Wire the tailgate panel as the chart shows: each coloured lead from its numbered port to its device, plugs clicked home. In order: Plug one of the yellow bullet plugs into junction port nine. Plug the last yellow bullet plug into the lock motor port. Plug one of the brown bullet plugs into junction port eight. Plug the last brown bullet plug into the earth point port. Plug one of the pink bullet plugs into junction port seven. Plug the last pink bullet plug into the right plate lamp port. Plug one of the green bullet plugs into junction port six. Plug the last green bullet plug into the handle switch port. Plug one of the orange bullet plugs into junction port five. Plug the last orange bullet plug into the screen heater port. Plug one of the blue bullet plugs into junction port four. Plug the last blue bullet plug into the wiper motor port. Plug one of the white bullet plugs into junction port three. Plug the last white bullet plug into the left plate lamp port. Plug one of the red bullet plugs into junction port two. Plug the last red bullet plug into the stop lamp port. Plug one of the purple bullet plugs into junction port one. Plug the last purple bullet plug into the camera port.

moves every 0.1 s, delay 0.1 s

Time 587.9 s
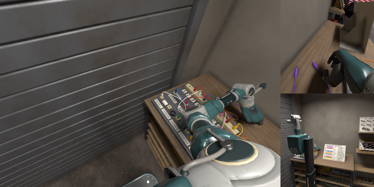C552 R662661330537592513533500406011t517529607i517566608m507543574r490540566l478539560e562614306 E475552

hold
hold
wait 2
R500499498
R501499497
hold
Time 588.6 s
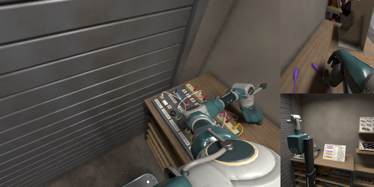C552 R662661330537592512532500405011t517529607i517566608m507543574r490540566l478539560e563614306 E475552

hold
hold
R502502500500500499500
R506506501501500498500
R510510502501501497500
R512512502501501497500
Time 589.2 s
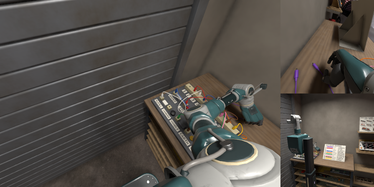C552 R665663330539591513532500405011t517529607i517566608m507543574r490540566l478539560e566613306 E475552

R513512502501501496500
R513512502502501496500
R512512503502501496500
R511512502502501496500
R508512501502500496500
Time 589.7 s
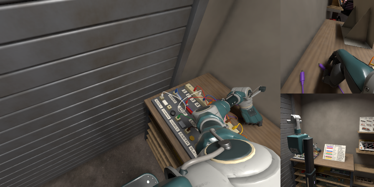C552 R672670332546588514530500405011t517529607i517566608m507543574r490540566l478539560e575610303 E475552

R505511501502500496500
R502509500501500497500
R501505499501500498500
R500502498
hold
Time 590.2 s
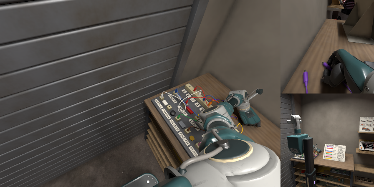C552 R675674333550585515530500404010t517529606i518565607m507543574r490540566l478539560e579609302 E475552

R499502499500500500500
Rt500499500
hold
Rt500502500i500498501
R499501499t500504501i500496501
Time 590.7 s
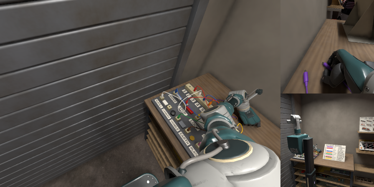C552 R675674333551585515529499404010t518529606i518565607m507543574r490540566l478539560e579609302 E475552

R499500499
Rt500504500i501496500
Ri501495500
R498500498
R498499498t500500499i500498499
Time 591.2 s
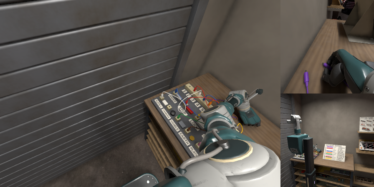C552 R675674333551585515530500404003t518533607i519559608m507543574r490540566l478539560e579609302 E475552

Rt501507495i501493495m500500497r500500498l501500498
Rt501514492i502487492r500500497
Rt501511495i502490495m500500497l501501497
Rt501510497i502490495m500500497r500500497
R499499498m500500497r500500497l501500498
